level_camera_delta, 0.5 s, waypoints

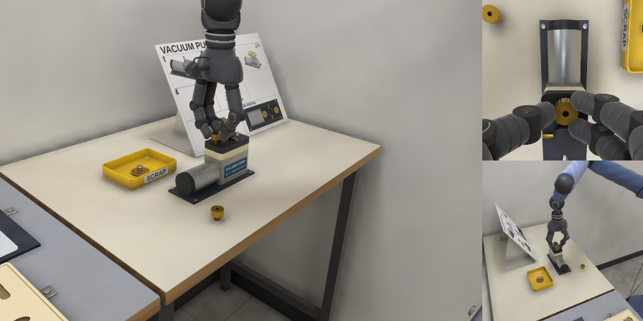R -35 316 834, 0 100 0, -73 0 69, 13, tips 0 -18 176, 15 17 178, -15 17 178. Base. Camera 444, 2 42 91, 100 -5 0

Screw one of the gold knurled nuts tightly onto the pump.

R500495500500470500509t500495500i500505501m500505500 B500501500
